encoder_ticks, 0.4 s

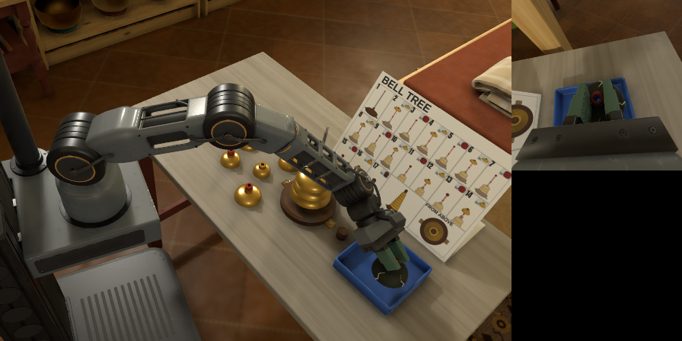R joints 24 63 67 -87 42 -62, 629 -390 848, 22 -84 -50, -97 -26 0, 21. Torso joints 458. Base. Camera 54 -736 1734, 33 58 -74, 91 -41 8
2320,2765,2811,1057,2530,1340,21,458,0,0,2048

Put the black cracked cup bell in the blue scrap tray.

2319,2775,2809,1049,2531,1350,12,458,0,0,2048
